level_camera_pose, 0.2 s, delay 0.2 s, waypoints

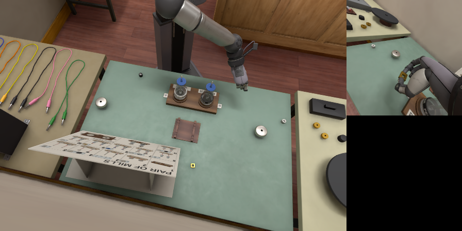R 322 769 490, 35 94 2, 9 -1 -100, 7, tips 14 25 90, 15 51 92, 5 37 54, -8 31 50. Base. Camera 897, 1 91 41, 100 -2 0
R580692372535594502509499400007t500500500i500500500m500500500r500500500 B500500500

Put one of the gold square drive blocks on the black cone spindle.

R558673369533594494482500402000t500503499i501496498r500501500
